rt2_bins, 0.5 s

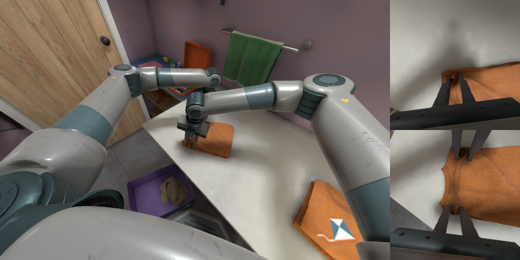R 471 157 25, 4 12 -99, -3 -99 -12, 29. L 629 152 24, -12 13 -98, -4 -99 -12, 25. Base. Head 18 50. Camera 129 25 569, 61 20 -77, 31 -95 0

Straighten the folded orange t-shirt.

0 128 123 126 128 128 128 218 128 123 127 128 128 128 223 128 128 128 128 128
